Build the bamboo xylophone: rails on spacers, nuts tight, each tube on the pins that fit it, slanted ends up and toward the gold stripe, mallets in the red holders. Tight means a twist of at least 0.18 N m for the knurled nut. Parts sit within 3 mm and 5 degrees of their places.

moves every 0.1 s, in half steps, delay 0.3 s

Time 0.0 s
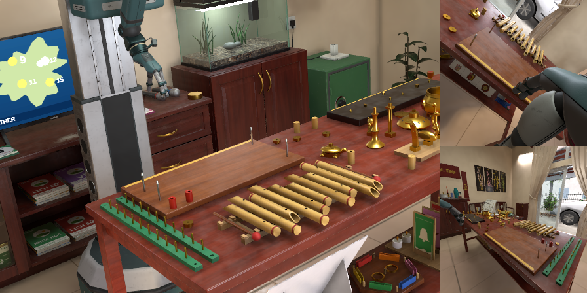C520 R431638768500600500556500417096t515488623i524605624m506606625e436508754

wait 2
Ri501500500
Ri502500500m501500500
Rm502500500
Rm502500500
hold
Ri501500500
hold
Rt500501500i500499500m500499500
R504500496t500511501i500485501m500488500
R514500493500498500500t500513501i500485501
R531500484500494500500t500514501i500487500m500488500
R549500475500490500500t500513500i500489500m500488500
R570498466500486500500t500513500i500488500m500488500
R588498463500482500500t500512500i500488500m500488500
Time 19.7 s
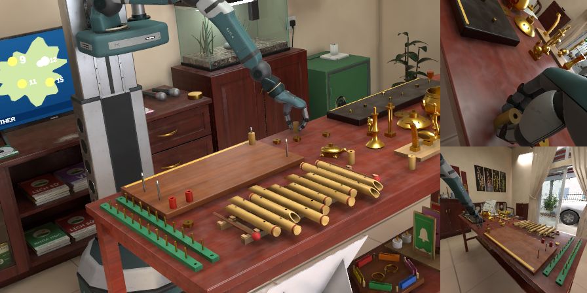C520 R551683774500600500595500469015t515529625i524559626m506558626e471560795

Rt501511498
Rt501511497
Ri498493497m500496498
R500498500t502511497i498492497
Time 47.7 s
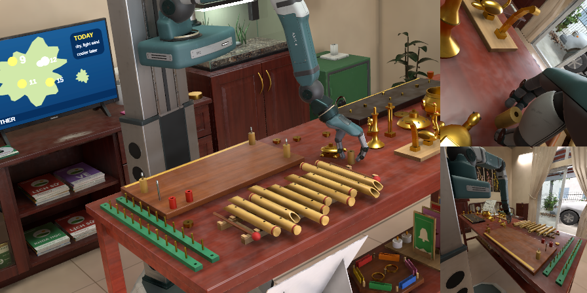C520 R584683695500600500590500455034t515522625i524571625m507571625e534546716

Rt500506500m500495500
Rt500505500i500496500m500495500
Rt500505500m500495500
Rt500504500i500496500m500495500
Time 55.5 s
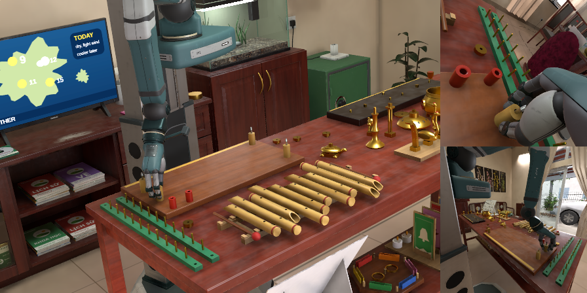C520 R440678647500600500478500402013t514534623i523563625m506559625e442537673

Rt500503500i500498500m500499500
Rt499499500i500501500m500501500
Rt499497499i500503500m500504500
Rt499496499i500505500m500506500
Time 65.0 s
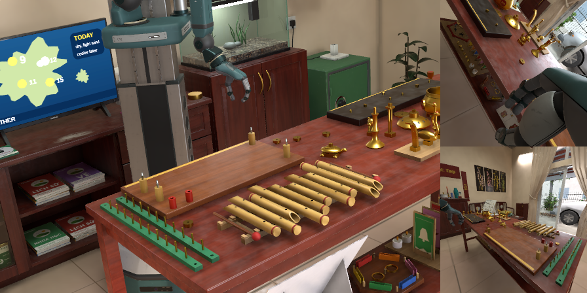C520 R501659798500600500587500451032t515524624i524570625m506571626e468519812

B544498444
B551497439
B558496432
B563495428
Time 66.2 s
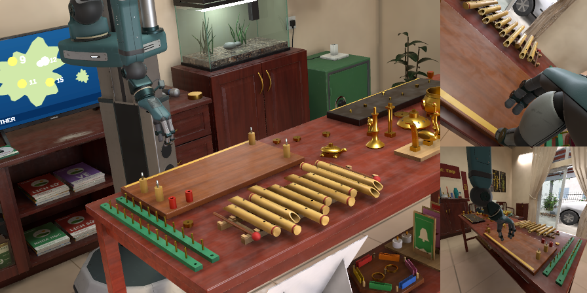C520 R431659694500600500551500414032t515524624i524570625m506571626e410519722

B563495437
B557495443
B551496450
R500500502 B544497456
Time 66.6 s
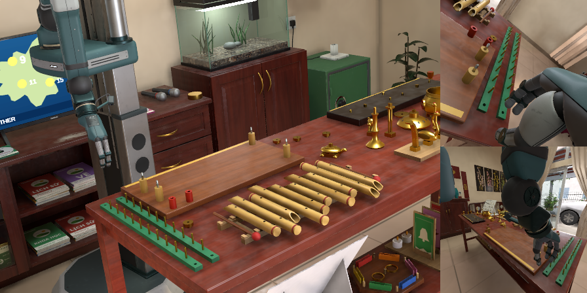C520 R389659665500600500532500405032t515524624i524570625m506571626e374519697

B536497467
B528498474
B519498484
R504500500 B510499494
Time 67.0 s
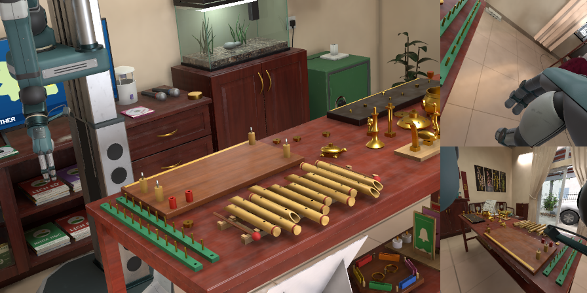C520 R359659651500600500519500402032t515524624i524570625m506571626e349519685

B504499499
B504499504
B509499508
R496500500 B514499515
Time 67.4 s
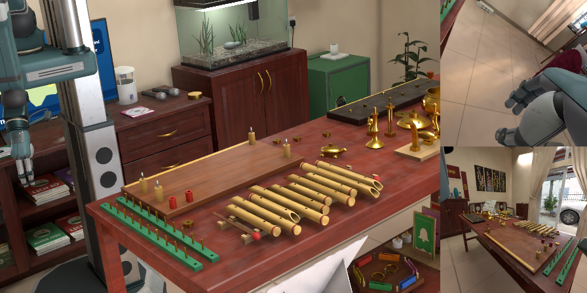C520 R352660648500600500516500401032t515524624i524570625m506571626e342519682

B519499523
B524499531
R502498500 B529500538
R500500500500498500500 B534501547
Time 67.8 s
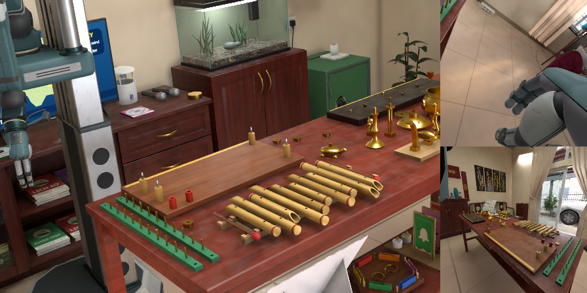C520 R350659645500600500519500402032t515524624i524570625m506571626e340519679

B538501552
B543502556
B547503560
B551504565
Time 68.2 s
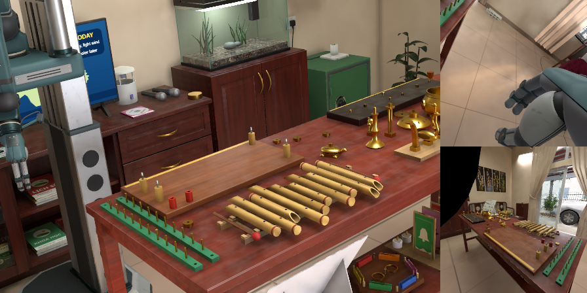C520 R350659639500600500529500404032t515524624i524570625m506571626e336519672

B554504567
B558505569
B561505571
B564506573
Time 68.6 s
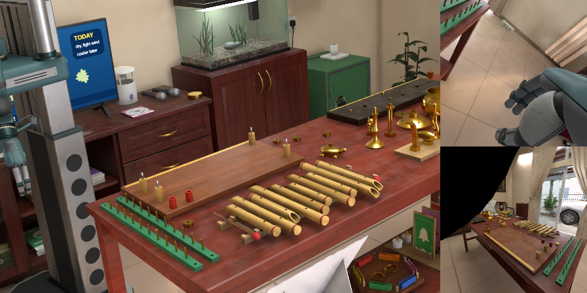C520 R352659632500600500541500409032t515524624i524570625m506571626e334519664

R502500500 B567506575
B570507577
B572507577
B574507577
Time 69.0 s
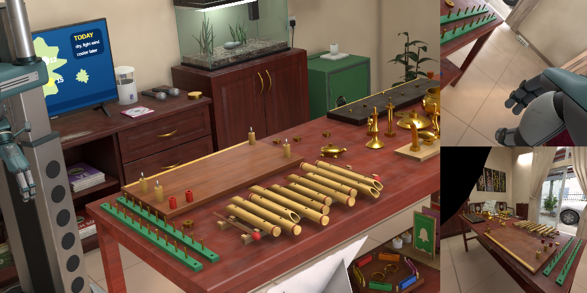C520 R358659620500600500561500421032t515524624i524570625m506571626e333519645

B576507578
R500500498 B577507579
B578507580
B579507581
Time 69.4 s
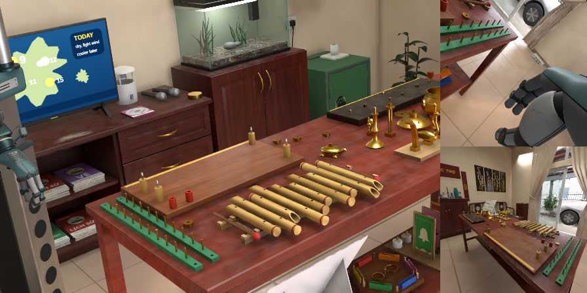C520 R366659609500600500577500437032t515524624i524570625m506571626e336519628

B579508582
B579508582
B579507581
B578507579
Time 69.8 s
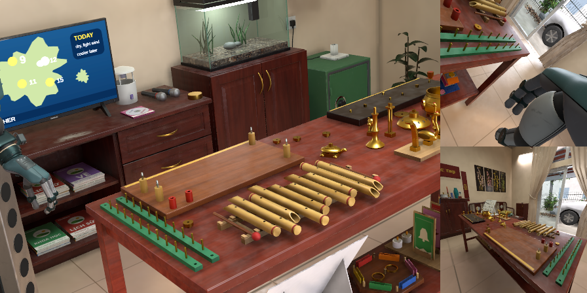C520 R376659599500600500590500457032t515524624i524570625m506571626e343519610

B579507580
B577507579
B575506576
B573506574
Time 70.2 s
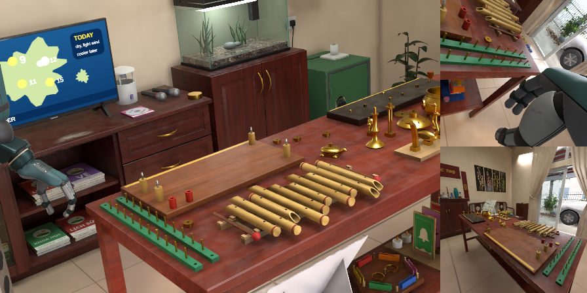C520 R389659592500600500598500481032t515524624i524570625m506571626e354519595

B572506572
B570505570
B567505566
B564504563
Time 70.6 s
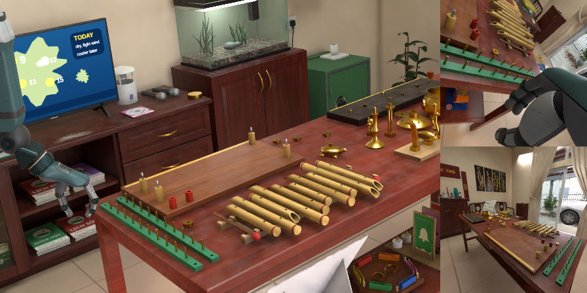C520 R403659588500600500600500504032t515524624i524570625m506571626e368519583

B561504560
B558503556
B554503553
B551502549
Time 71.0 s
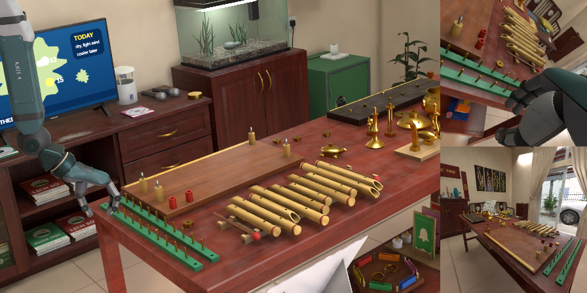C520 R414659587500600500598500522032t515524624i524570625m506571626e379519577

R500500500 B547502545
B544502542
B539501538
B534501532
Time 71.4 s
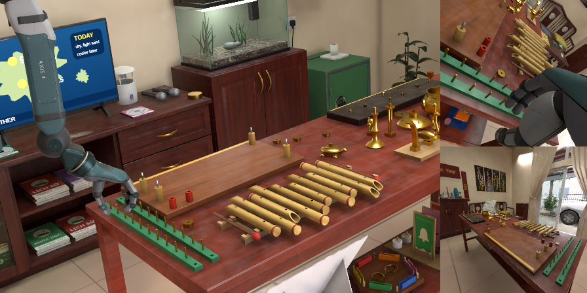C520 R425659588500600500592500539032t515524624i524570625m506571626e394519571

B530501529
B526500525
B521500519
R500500498 B516500514
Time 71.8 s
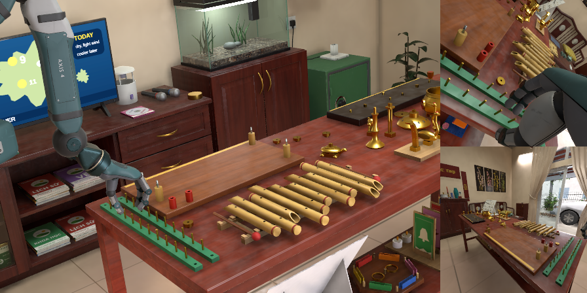C520 R432659590500600500587500549032t515524624i524570625m506571626e403519570

B511500511
B507500507
hold
hold
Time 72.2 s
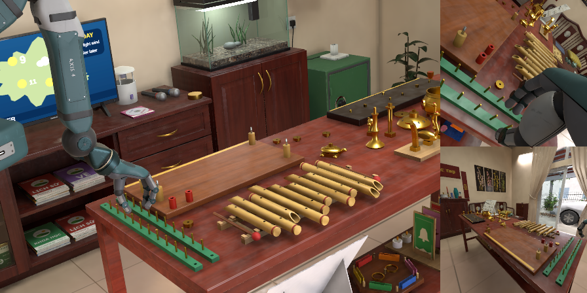C520 R435659590500600500585500553032t515524624i524570625m506571626e408519569

hold
R500500508500498500500 B500500500
R501502518500496500500
R500502536502494500500
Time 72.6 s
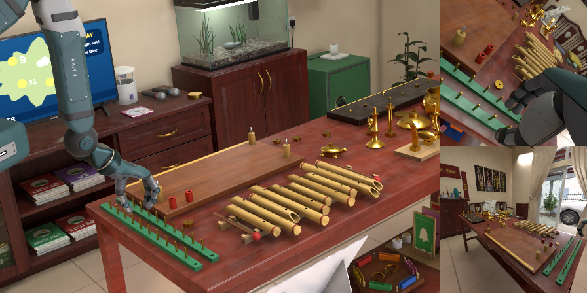C520 R436659590500600500585500553032t515524624i524570625m506571626e408519568

R497506552502492502500
R494520566502488502500
R492538568502488500500
R493550546502492500500
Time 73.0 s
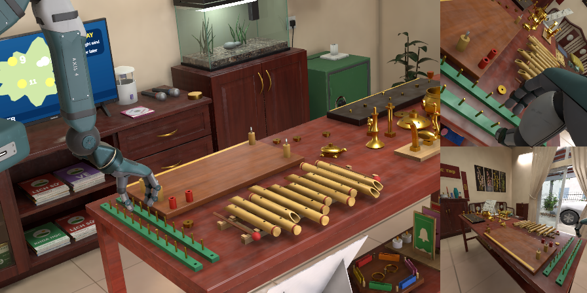C520 R436660595500600501583500556032t515524624i524570625m506571626e407519570

R497554522
R498544506
R498528502
R498512500
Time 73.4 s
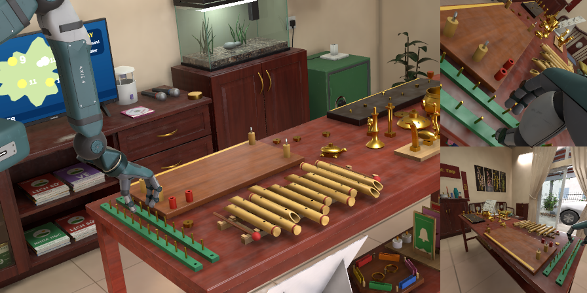C520 R435669606499600501579500561032t515524624i524570625m506571626e407529579

R500504500
hold
hold
R500506500
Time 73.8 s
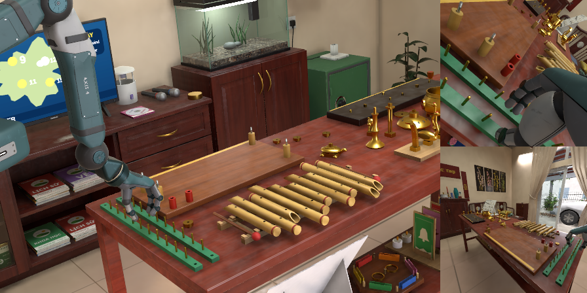C520 R435673607499600502579500561032t515524624i524570625m506571626e408533580

R500516500
R500530498
R498540498
R500542500
R500538500
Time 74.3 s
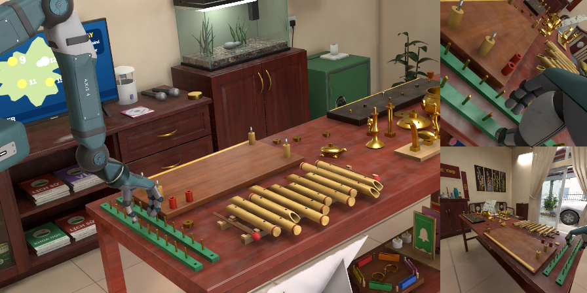C520 R435675607499600502579500561032t515524624i524570625m506571626e409536581

R500530500
R498522498
hold
hold
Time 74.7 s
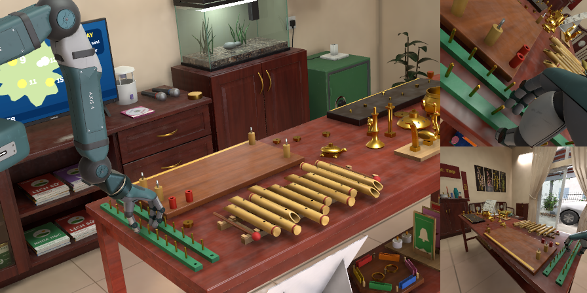C520 R435683607499600501579500561032t515524624i524570625m506571626e411542582

R500502500
R500502500t501504500i500496500m500494499
hold
Ri500495500m500495500
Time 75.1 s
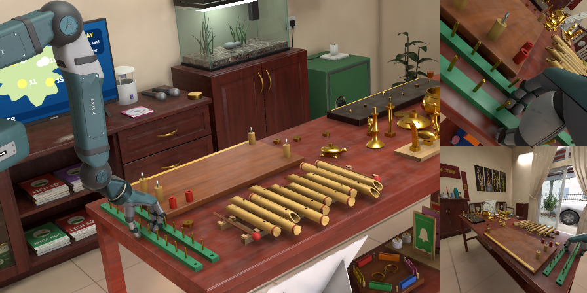C520 R435686606499600502579499561032t515524624i524570625m506570626e411545582

Rt500503500i500495500m500496500
Ri500495500m500496500
Rt500503500i500495500m500495500
Rt500499500i500499500m501500500
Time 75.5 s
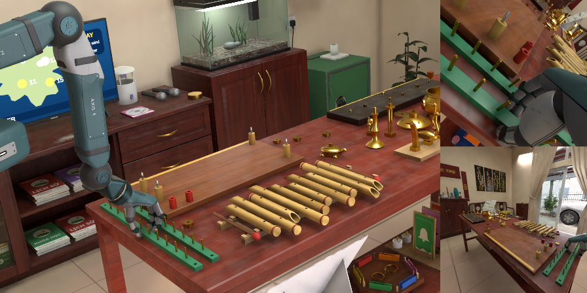C520 R435686606499600502579500561023t515527624i524565625m506565625e411545582

R500500500498498500500t501507499i499497499m500498499
Rt501516496i499494498m500494497
R500500500500500500500t502521493i499491497m499491496
hold
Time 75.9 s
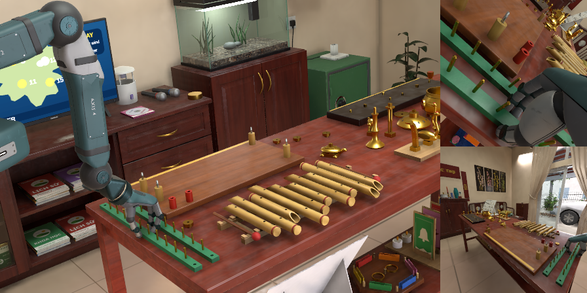C520 R435686606499600501579500561020t515528624i524562625m507562625e411545582

Rt502520493i498489496m499490496
Rt502519494
hold
hold
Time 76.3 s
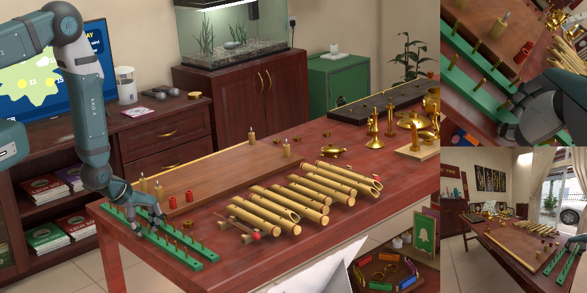C520 R435686606499600501579500561017t515530624i524562625m506562625e411545582

R500490500
R500476500
R500452500
R500430500
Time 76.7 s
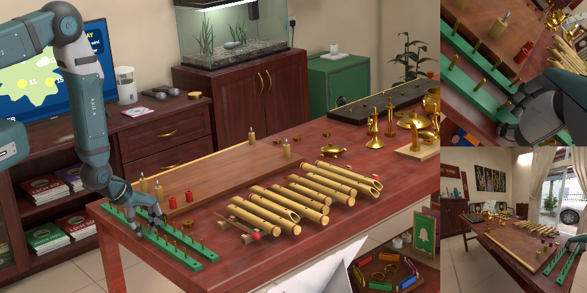C520 R435686606499600501579500562017t515530624i523561625m506562625e411545582

R500408506500498500500
R497398518500496500500
R491406546500490500500
R486426573500486500500
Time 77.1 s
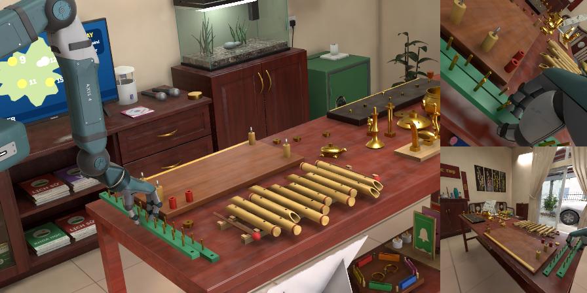C520 R435675606499600501579500562017t515530624i523561625m506561625e409537581

R481456595500482502500
R474480607500480502500
R466494610500478500500
R460498610500478500500
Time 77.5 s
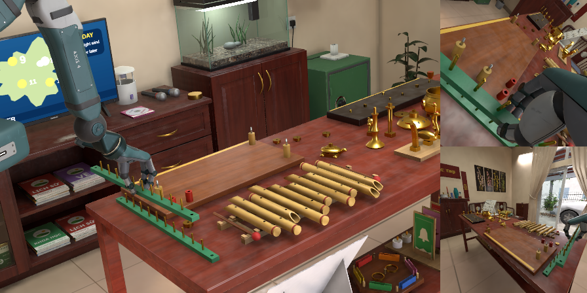C520 R432657620499600501573500569017t515530624i523561625m506561625e398519581

R454500608500478500500
R450498603502480500500
R453498589502482500500t501520494i499490497
R458498572502486500500
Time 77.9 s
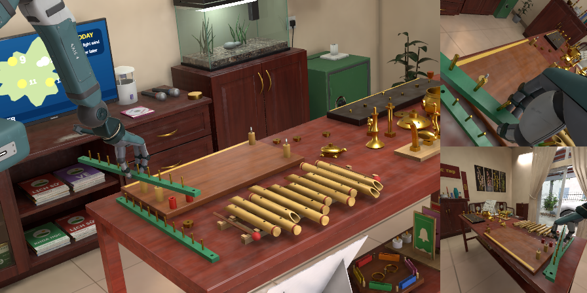C520 R425656642498600500561501579017t515530624i523561625m506561625e391522590

R469498550502490500500
R478500531500494500500
R487500515500496500500
hold
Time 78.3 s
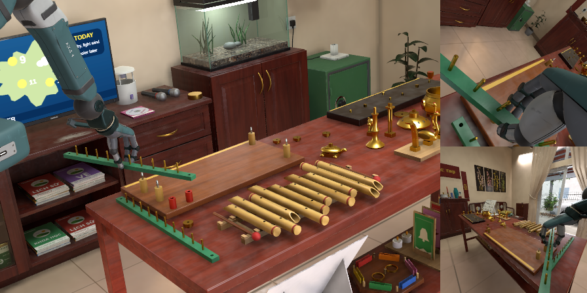C520 R417656657498600500552500585017t515530624i524562625m506562625e385525596

hold
hold
B499500499
B496500496
B492500491
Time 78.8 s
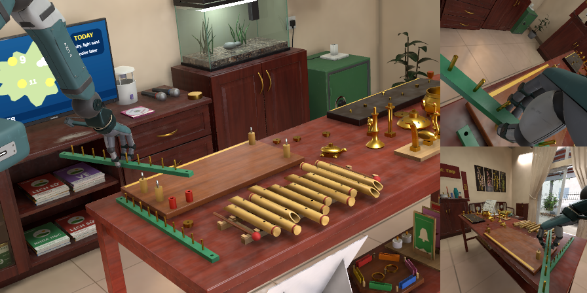C520 R415656659499600500551501586017t515530624i524562625m506562625e384526596

B487500486
B482500481
R500498500 B477500476
B472501471
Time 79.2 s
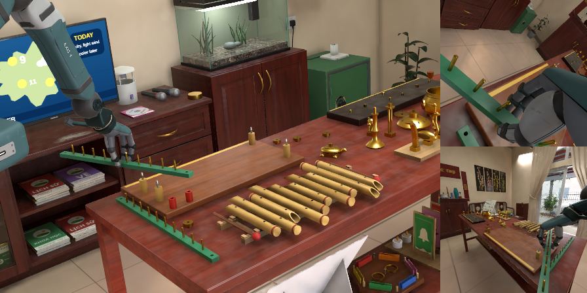C520 R415656659498600500552500585017t515530624i524562625m506562625e383526597

B468501467
R500498498 B464501463
B459501459
B455502453
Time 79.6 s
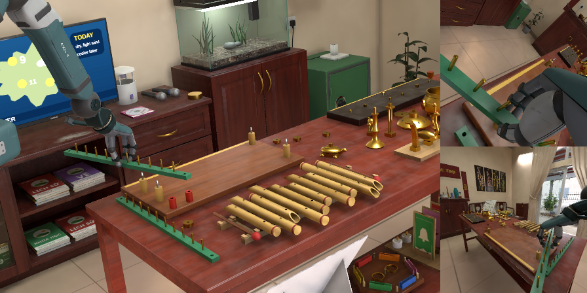C520 R417656659499600500559500581017t515530624i524562625m506562625e379526600

R500500500 B451502449
B448503445
B445503443
B441503438
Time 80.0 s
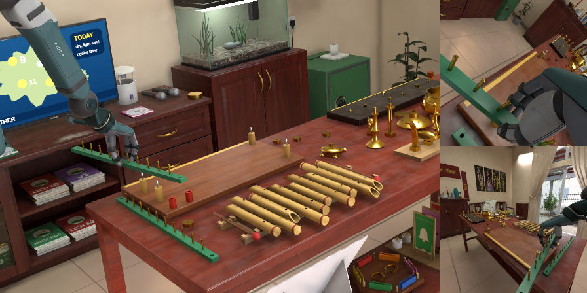C520 R417656658499600501568500573017t515530624i524561625m506562625e373526605

B438504437
B435504432
B433504431
B430505428
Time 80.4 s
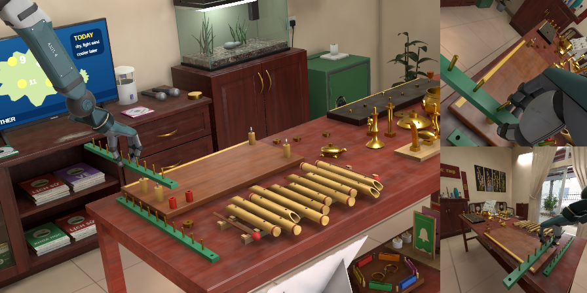C520 R419656658499600501580500561017t515530624i524561625m506562625e366526613

B427505424
R500500498 B426506423
B425506422
B423506421
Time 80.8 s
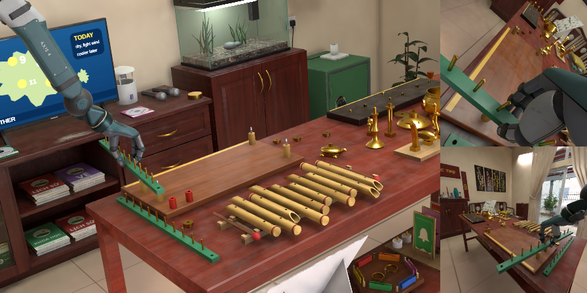C520 R420656657499600501589500545017t515530624i524561625m506562625e361526621

B422506422
B421506419
B420507417
B421507418
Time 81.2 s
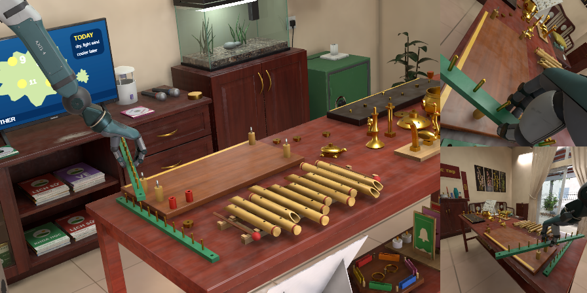C520 R422656655499600501598500521017t515530624i524561625m506562625e355526637

B420507418
B422506421
B422506421
B423506420
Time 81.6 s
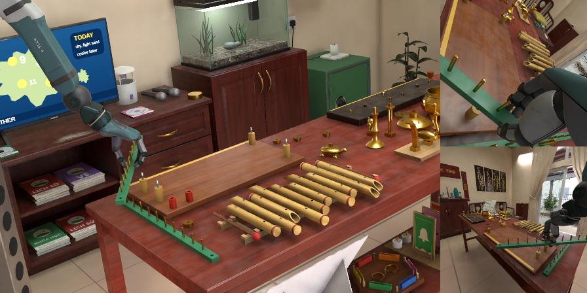C520 R423656653500600501600500497017t515530624i524561625m506562625e353526652

R500498498 B424506421
B425506423
B427506426
B429506429
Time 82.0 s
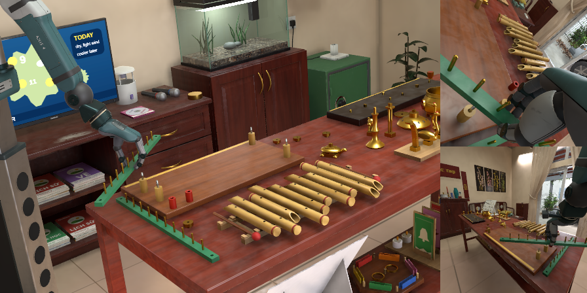C520 R423656651500600501597500474017t515530624i524561625m506562625e355526666

B431505431
B434505435
R500500500 B437504438
B440504441
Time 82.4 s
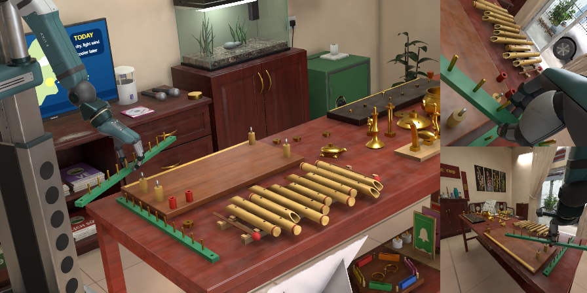C520 R423656649500600501588500453017t515530624i524561625m506562625e360526678

B443504445
B447503448
R500498500 B450503454
B454502458
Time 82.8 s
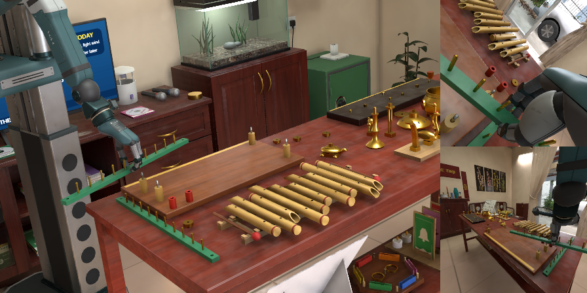C520 R423656647500600501578500437017t515530624i524561625m506562625e366526688

B458502461
B463501466
B466501469
R500500500 B471501474
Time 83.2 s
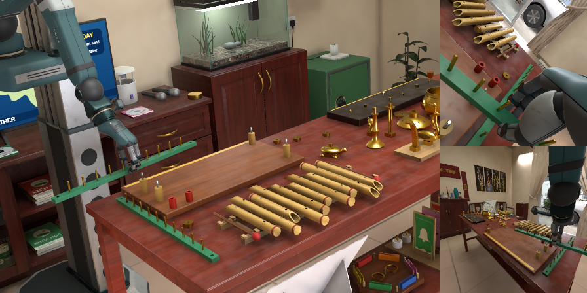C520 R423656646501600501568500426017t515530624i524561625m506562625e373526694

B475501478
B480500483
R500498500 B484500487
B489500490
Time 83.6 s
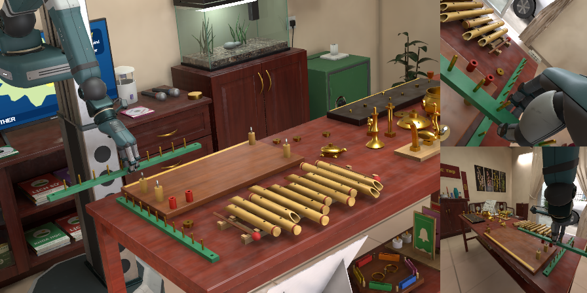C520 R423656645501600501560500420017t515530624i524561625m506562625e377526698

B494500493
B496500496
B491500498
Rt502521493m500491497 B480500499
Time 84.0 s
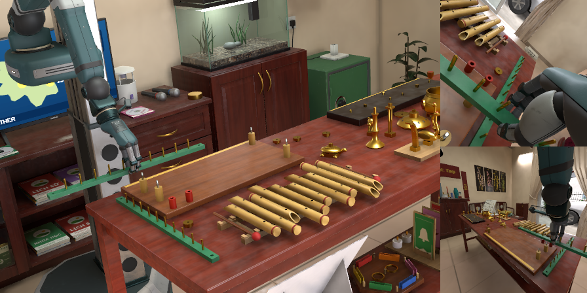C520 R424656646501600501557500418017t515530624i524561625m506562625e380526700

B467500501
B455500504
B445500504
B438499504
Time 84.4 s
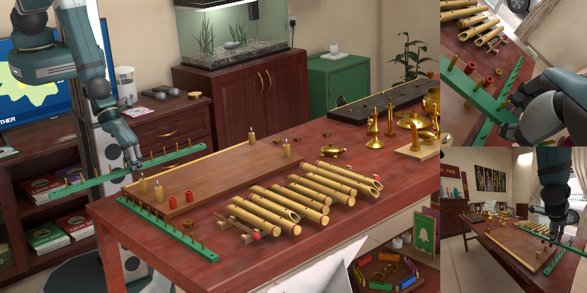C520 R427656647501600501556500417017t515530624i524562625m506562625e385526703

B434499504
B432499504
B432499502
B435499502
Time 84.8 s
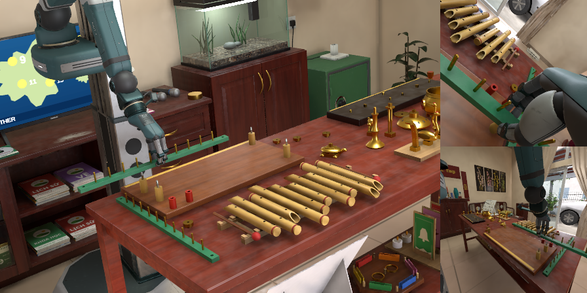C520 R448656659501600501557500418017t515530624i524562625m506562626e407526715

B440499501
B448499500
B457499499
B469499499
